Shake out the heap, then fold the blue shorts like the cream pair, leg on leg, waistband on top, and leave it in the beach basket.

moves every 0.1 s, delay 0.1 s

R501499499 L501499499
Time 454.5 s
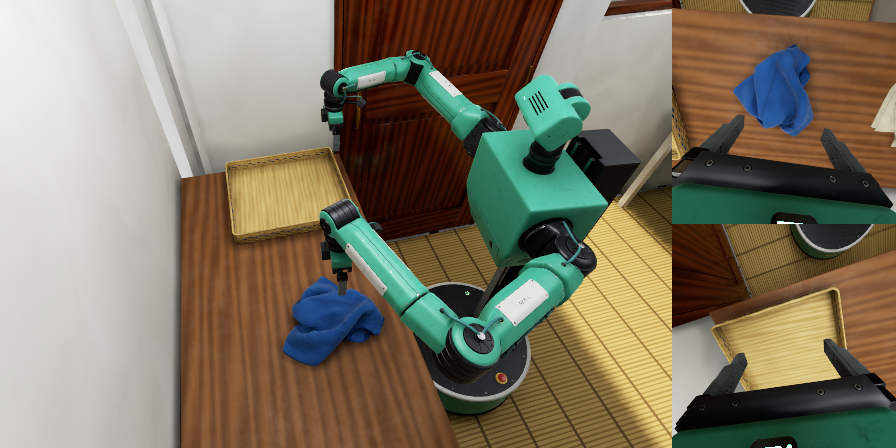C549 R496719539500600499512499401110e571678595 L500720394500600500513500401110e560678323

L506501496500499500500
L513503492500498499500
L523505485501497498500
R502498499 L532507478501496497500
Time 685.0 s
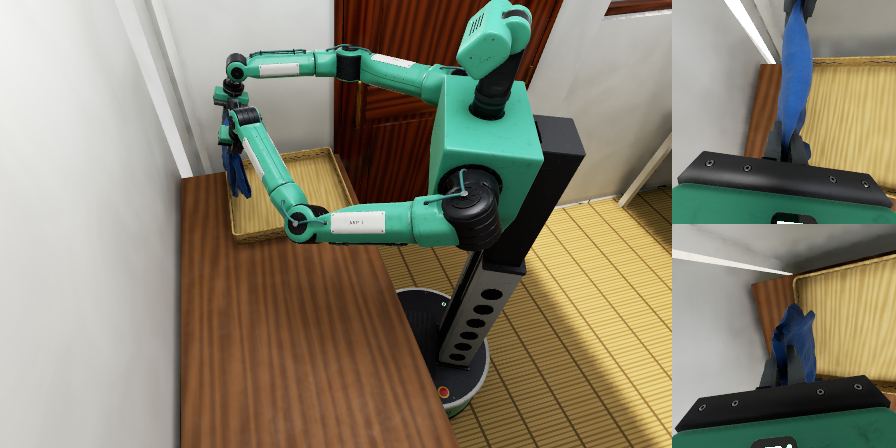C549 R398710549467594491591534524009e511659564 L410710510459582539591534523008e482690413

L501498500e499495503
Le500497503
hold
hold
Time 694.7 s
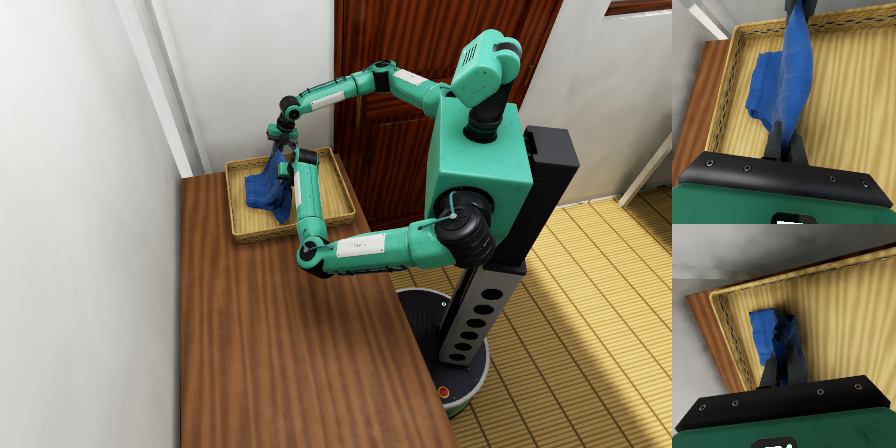C549 R437754559466593491590536524009e544686592 L448754520457582539590536524008e488721408

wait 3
R501498499
hold
hold
R504500500 L504501500
R507503501 L507504501
R512507502 L512507502
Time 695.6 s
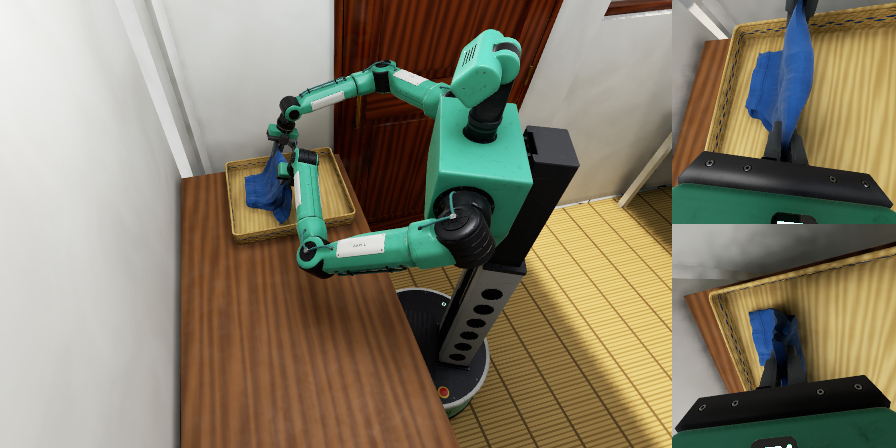C549 R438755560466593491590536524009e545686593 L449755521457582539590536524008e489721408

R515509502500500501500 L514508502500500501500
R515510502 L515510502e501501503
R515510502 L515511502e497495502
R515510503 L514511502e499497503
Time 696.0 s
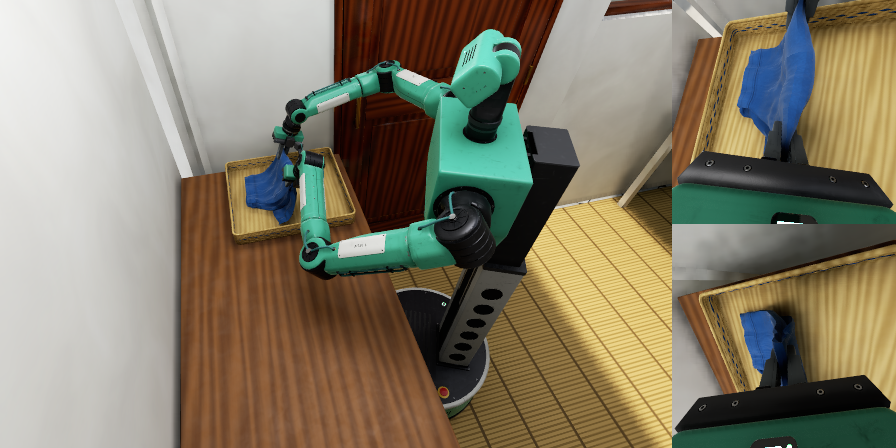C549 R443759561465593491590537524009e550687595 L454759522456581539590537524008e489722409

R514510502500500501500 L515511502500500501500e502502504
R514511502 L515511503e501500505
R515512502500500501500 L515511503500500501500e498495505
R514511503 L513511502500500501500e500496505
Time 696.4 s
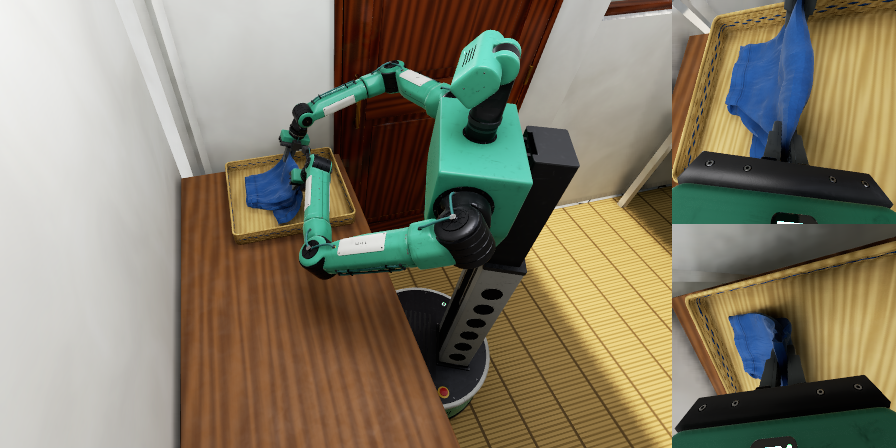C549 R449764562464593491590537524009e555689597 L460765524455581538589538524008e489721410

R513511502499500502500 L513512502500500501500e503502505
R513512502 L514512502500500501500e502500506
R514512502 L514512502e499495507
R513511502500499501500 L513511502500500502500e500496507
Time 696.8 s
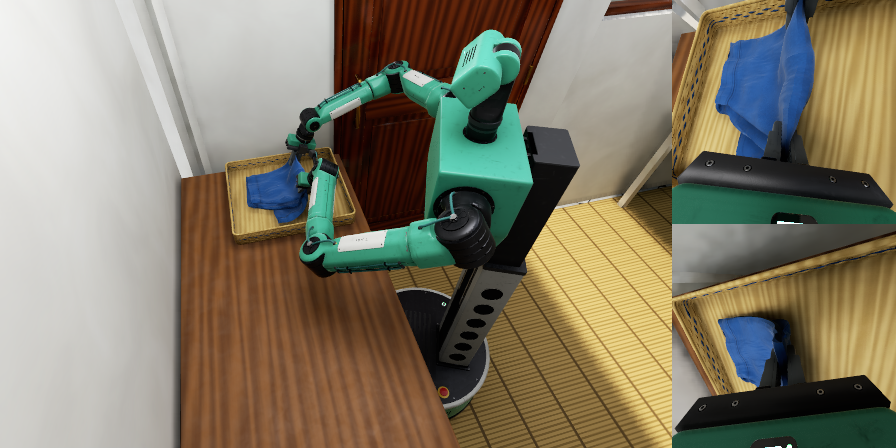C549 R454770564462592490589539523009e560690598 L465770525454580538589540523008e489721411

R513512501500499502500 L513513501e500496508
R513512502500500502500 L513513502499500502500e500494509
R513512503499500503500 L512512502499500502500e501496510
R513512502499500503500 L513512502499500502500e502497510
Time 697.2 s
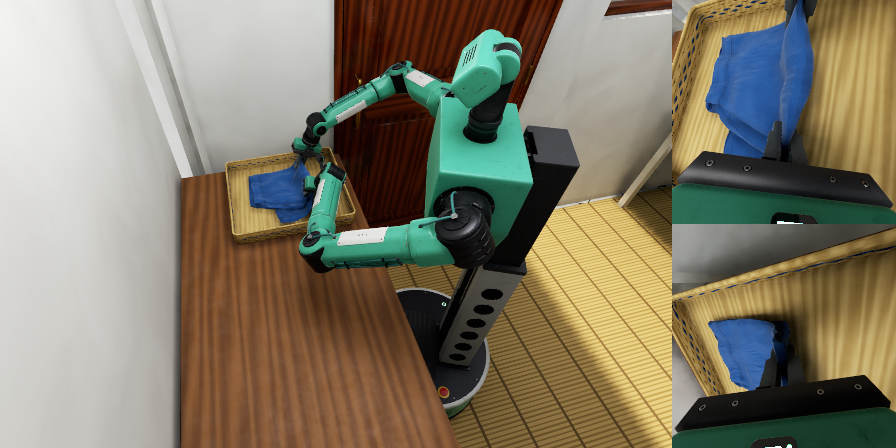C549 R459775565460591489588542523009e564691600 L470776527452579538588542523008e489719414

R513512501 L512512501500500502500e500494511
R511509501500500502500 L510509501500500502500e501495510
R508506501 L507506500500500502500
R504503500500500501500 L505502500
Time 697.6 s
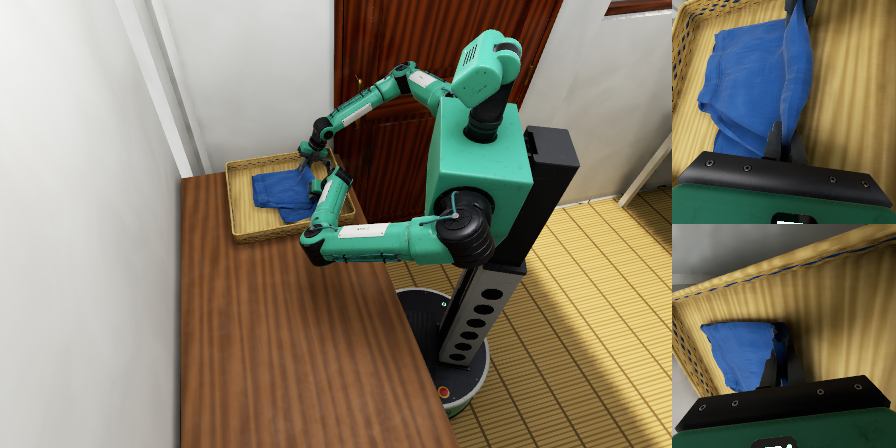C549 R463780566457589489586545523008e568691600 L474781527450578537586545523008e490718417

R502500499 L503501499
L501500499
hold
hold
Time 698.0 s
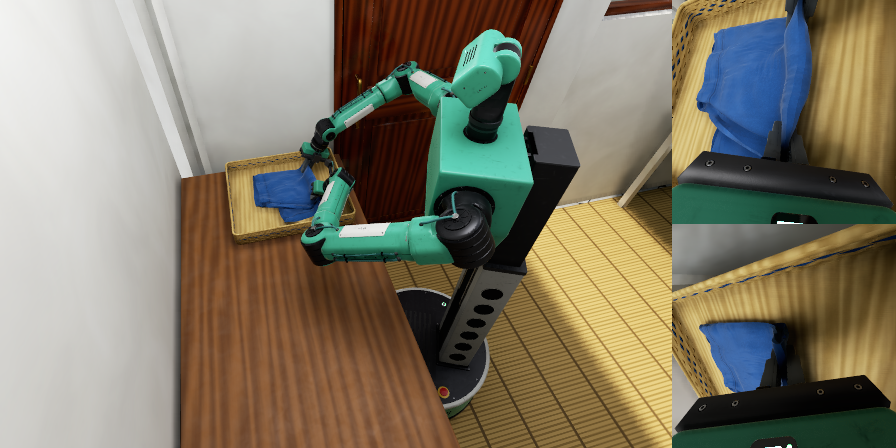C549 R464781567456589488586545523008e568692601 L475781528449578537586546523008e490718417

R501499499500500500508
hold
R501499499500500500510 L501499499500500500512
R502497499 L502497499
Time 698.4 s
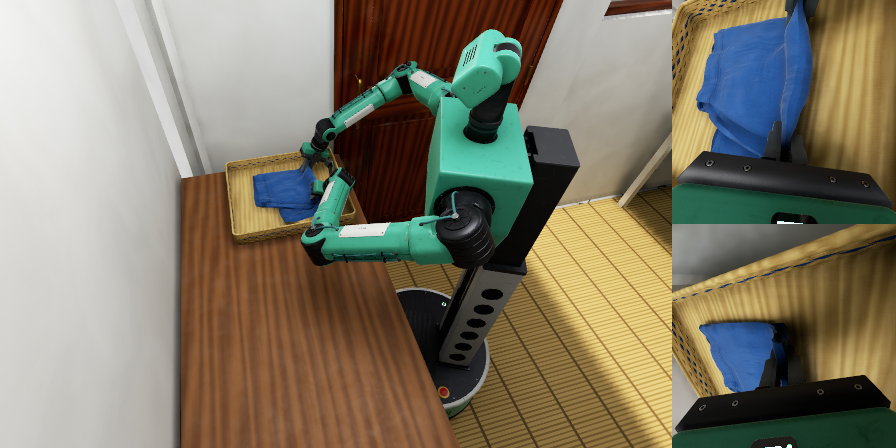C549 R464781567456589488586545523020e568692601 L475781528449578537586546523015e490718418

R502495500500500500513 L503496500500500500519
R503493500 L503494500
R504493499501500500510 L504493500500500500510
R505493500 L505492500
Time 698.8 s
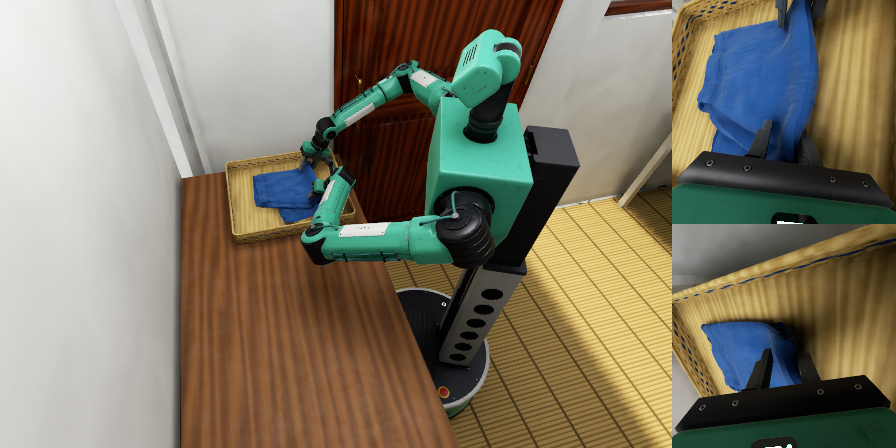C549 R465779567456589489586545523043e570691601 L476780528449578537586546522044e490717418

R506492500500500499507 L506492500500500500506
R508490501 L508491501
R510488501500500500506 L510489502501499499507
R512487502 L512486502
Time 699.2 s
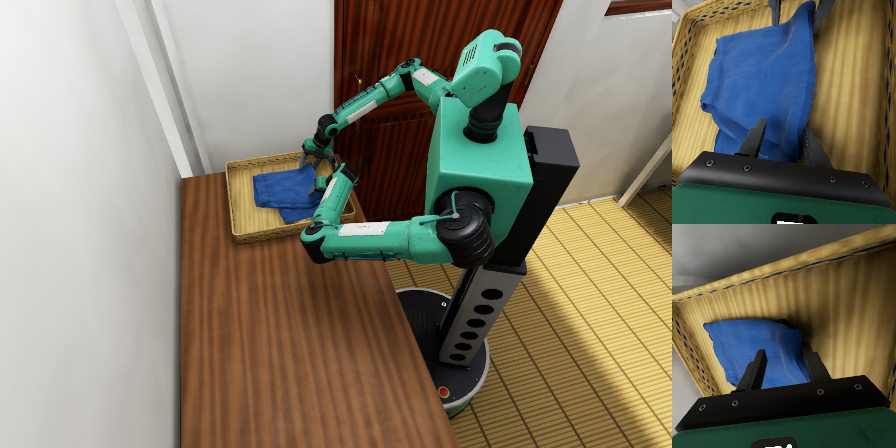C549 R468776568457589489587545523056e573688602 L479776529449578537586545523057e490717419

R512485502501500499504 L511485502500500499504
R510483501 L510483501
R508481499500500498500 L508481500500500499500
R507477499 L507477498501500498500
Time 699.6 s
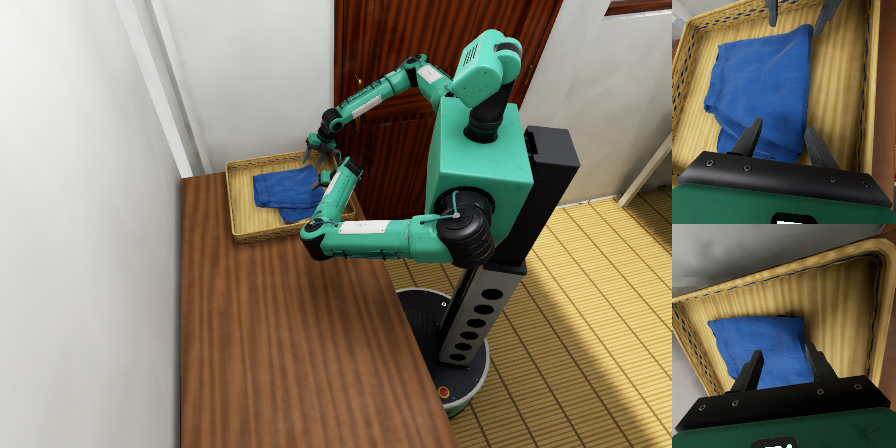C549 R472770569458590489587544523060e576686603 L483771530450579537587544523061e489715420

R506472498500500499503 L506473498
R506468497501500498500 L505468497500500499500
R505468497 L505468498500500499503
R503473497 L503472498501500499500
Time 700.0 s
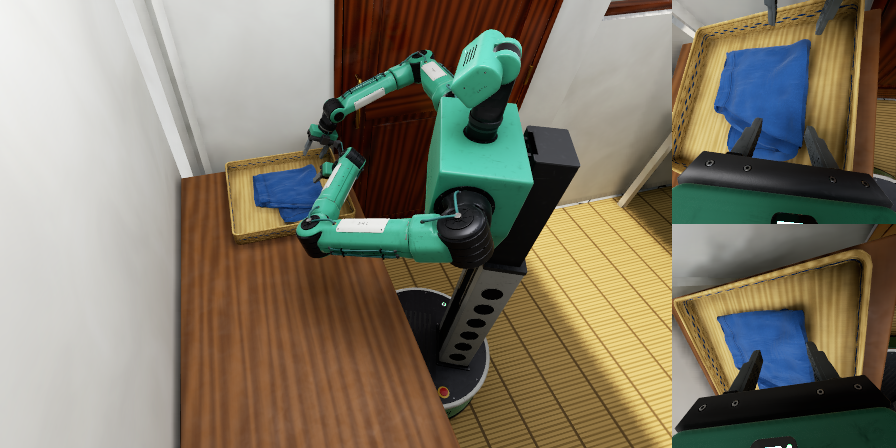C549 R474757568460591490588541523063e581681605 L485758529452579537588542523062e486710419

R502481498500500499500 L503482498
R502490499 L501490498
R501496499
hold
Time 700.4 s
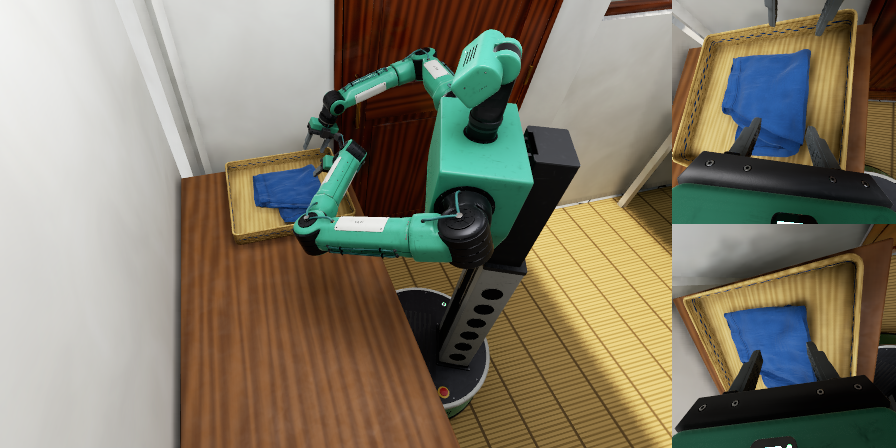C549 R475753568461592490589540523063e581680605 L486753529453579538588541523064e485708419

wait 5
R500499499
hold
hold
hold
R501498498 L501498499
R501494498e497493500 L501494499e500495502
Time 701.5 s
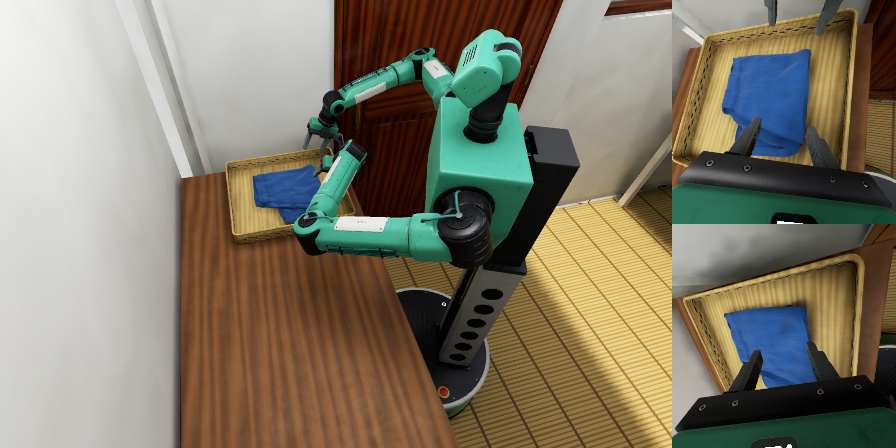C549 R474753568461592490589540523063e581680605 L486753529453579538588541523064e485708419

R501488499e497487500 L501488499e500489502
R501481499e498483500 L501482499e501483501
R501477499e499480500 L501477498e501479501
R501472499e499477500 L501472499e500476501
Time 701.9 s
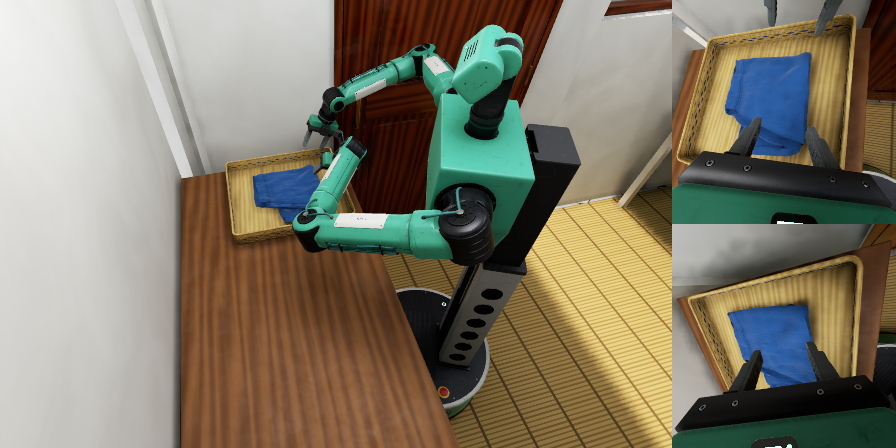C549 R474748568461591490589540523063e581675605 L486749529453579538588541523064e485704419

R501473499e499478500 L501473499e500476502
R501476498e498479500 L501476499e500478502
R501480499e498481500 L501480499e501480501
R500477499e498480500 L500477499e501479501
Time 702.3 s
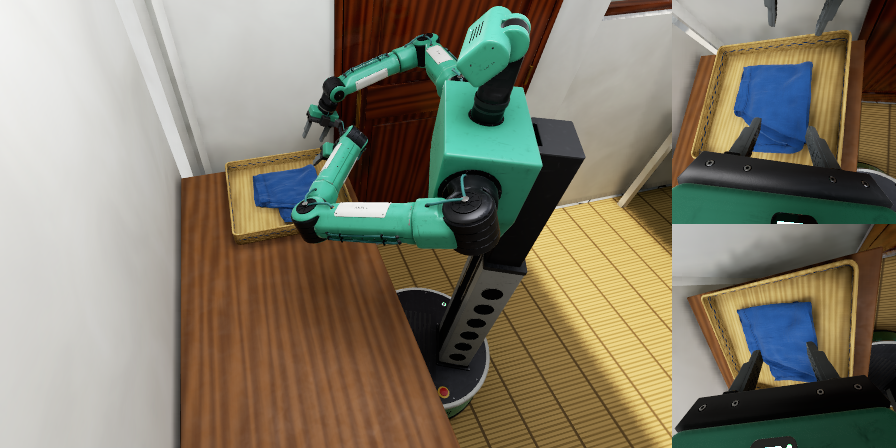C549 R474737568461591490589540523063e581664605 L486737529453580538588541523064e485692419

R501477499e498479500 L501477499e501478501
R501475498e498478500 L501476498e500477501
R501477498e498479500 L501478498e500478501
R501478499e498480500 L500477499e501479501
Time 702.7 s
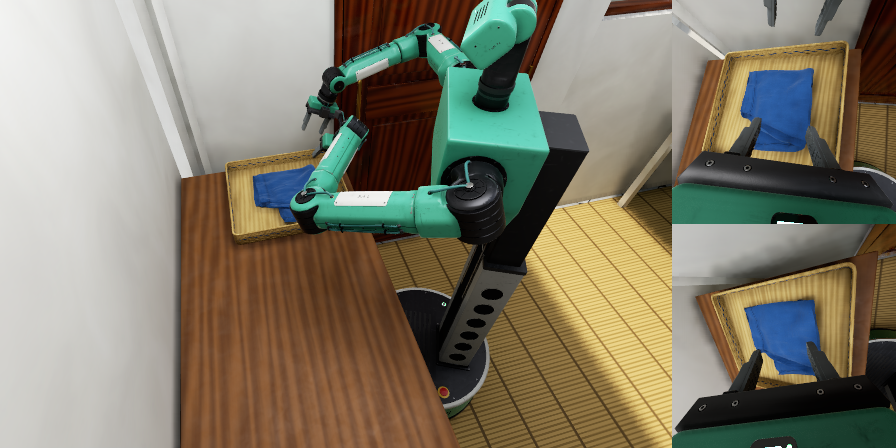C549 R474729568461592490589540523063e581657605 L486729529453579538588541523064e485685419

R501477499e498479500 L501477499e501478502
R501478499e498479500 L501478499e501479502
R501479499e498480500 L501479499e501480501
R501478499e498480500 L501478499e501479501
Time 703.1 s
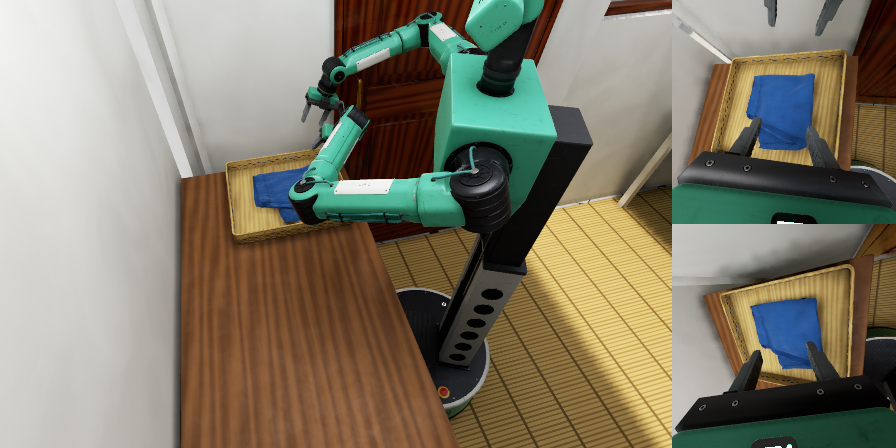C549 R474719568461592490589540523063e581646605 L486719529453579538588541523064e485674419

R501478498e498479500 L501478498e501478501
R501481498e497479499 L501481498e501479501
R501487498e497484499 L501487498e502485501
R500493499
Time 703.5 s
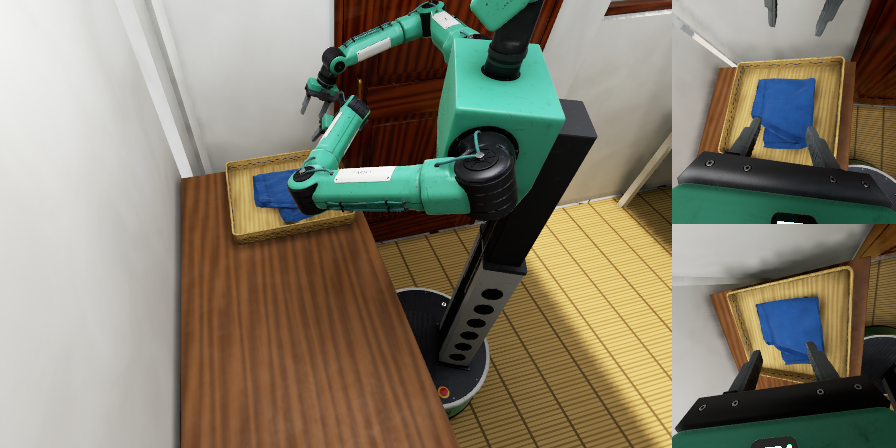C549 R474711568461592490589540523063e581637605 L486711529453579538588541524064e485665419

hold
hold
hold
hold
